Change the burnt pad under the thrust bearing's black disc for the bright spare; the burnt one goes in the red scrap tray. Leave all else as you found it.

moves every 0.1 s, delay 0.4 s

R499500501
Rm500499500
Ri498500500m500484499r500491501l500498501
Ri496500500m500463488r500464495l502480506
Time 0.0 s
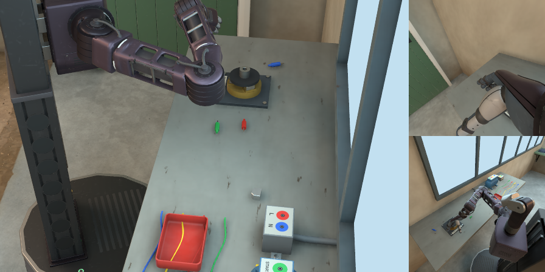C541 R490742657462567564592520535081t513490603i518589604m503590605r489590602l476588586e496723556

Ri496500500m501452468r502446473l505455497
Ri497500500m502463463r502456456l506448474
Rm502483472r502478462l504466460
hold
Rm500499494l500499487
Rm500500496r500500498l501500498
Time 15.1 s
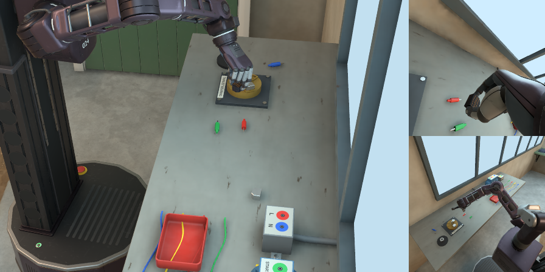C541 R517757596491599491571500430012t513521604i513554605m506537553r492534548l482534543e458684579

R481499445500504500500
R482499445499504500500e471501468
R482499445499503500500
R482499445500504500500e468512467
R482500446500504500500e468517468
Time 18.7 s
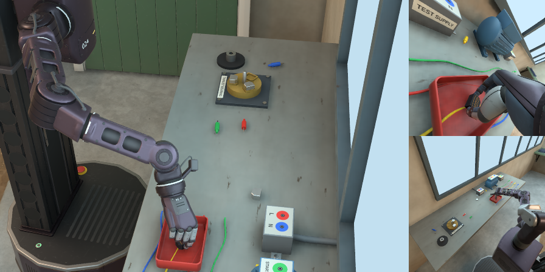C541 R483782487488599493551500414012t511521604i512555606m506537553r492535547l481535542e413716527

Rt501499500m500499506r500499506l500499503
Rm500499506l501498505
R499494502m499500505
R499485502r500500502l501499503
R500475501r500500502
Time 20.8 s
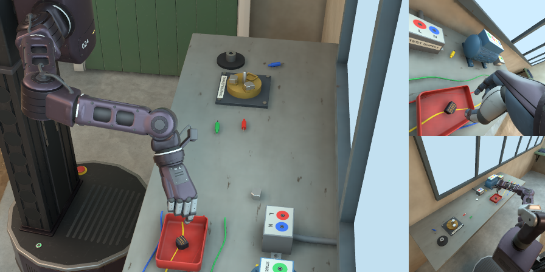C541 R484760488489599493552500414020t512516604i512562606m505536562r492534556l482532550e410709526

B518521552
R497499499 B514516540
B508508521
hold
hold
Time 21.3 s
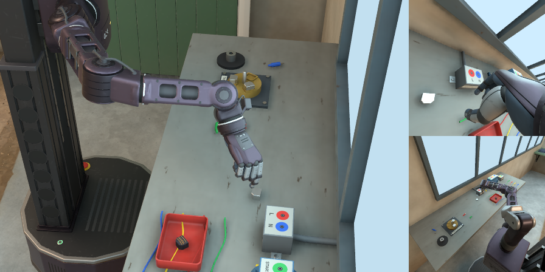C541 R523760518489599490566500425020t512516604i512562606m505536562r492534556l482532550e443709542

hold
hold
hold
hold
hold
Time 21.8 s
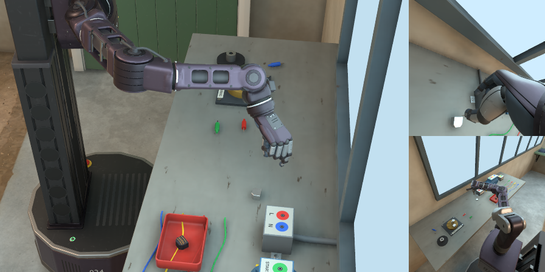C541 R536760531490599490572500430020t512516604i512562606m505536562r492534556l482532550e455709549

R498500500500505500500t500499501i500501500
R497502499500510500500
R496504498500515500500t500499500
R495504497500518500500
R495504497500519500500
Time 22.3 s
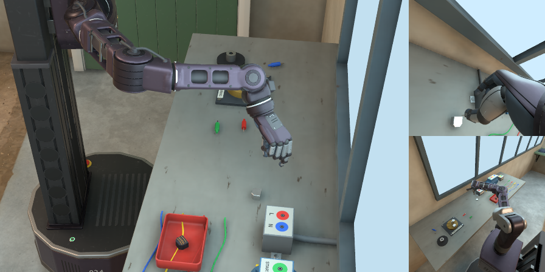C541 R536760531490599490572500430020t512516604i512562606m505536562r492534556l482532550e455709549

R495505498500520500500
R495505498500520500500
R495505497499520500500e512498509
R495505497499520500500e515495511
R495505497500520500500e516492513
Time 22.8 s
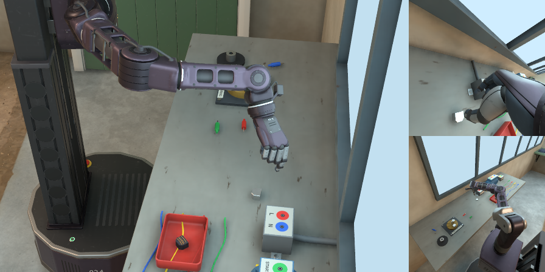C541 R534762530488599493552500415022t512515604i513563606m505536562r492534556l482532550e459709551

R494504497500520500500e516491514
R494504497500520500500e517493515
R494504497500519500500e516496515
R494505497500519500500e518499516
R494508497500518500500e519503516
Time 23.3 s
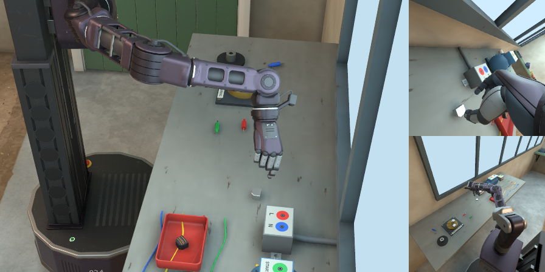C541 R532765528486599498519500402022t512515604i513563606m505536562r492534556l482532550e466708556

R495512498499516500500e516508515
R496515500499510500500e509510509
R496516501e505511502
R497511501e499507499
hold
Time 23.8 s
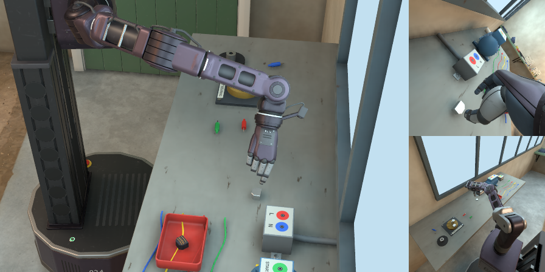C541 R529768526486599503485501401022t512515604i513563606m505536562r492534556l482532550e474706564

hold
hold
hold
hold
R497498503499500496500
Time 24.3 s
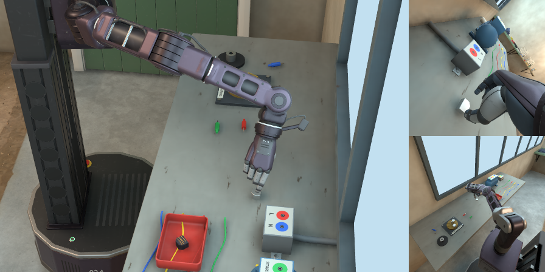C541 R528775526487599503477500403022t512515604i513563606m505536562r492534556l482532550e477709566

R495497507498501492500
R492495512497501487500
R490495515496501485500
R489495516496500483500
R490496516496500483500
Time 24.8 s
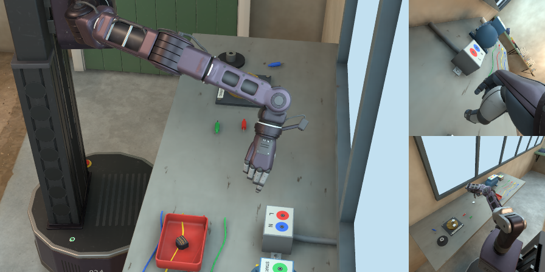C541 R528774526488599502477500403022t512515604i513563606m505536562r492534556l482532550e476708565

R491496516496501482500
R491496517496501482500
R490496517496501483500
R491497516496501484500
R494502514496500485500e483514489
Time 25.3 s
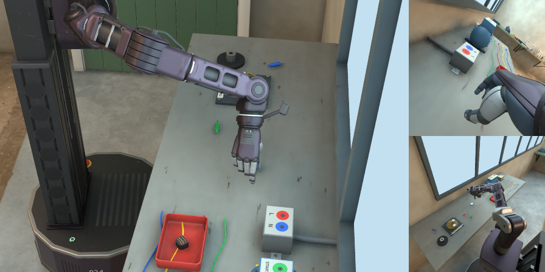C541 R525772532514599496476499403022t512515604i513563606m505536562r492534556l482532550e462702555

R497507511497500487500e490518492
R501511506498500492500
R504512501
R504509500
hold
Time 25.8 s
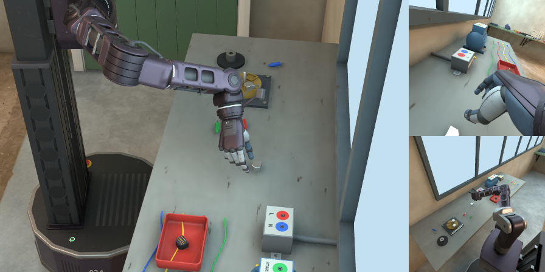C541 R522771540542590489475500403022t512515604i513563606m505536562r492534556l482532550e451705548

hold
hold
R499491501
R500484501
R500483501
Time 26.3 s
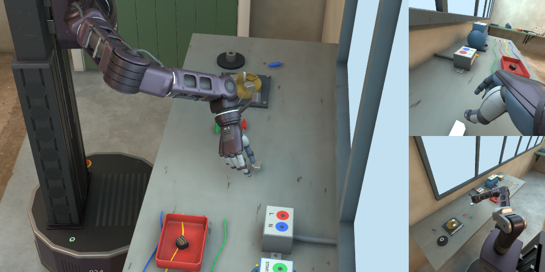C541 R523776541548587487475500403022t512515604i513563606m505536562r492534556l482532550e452708548

R499487501
R499492501
hold
R500499501
hold
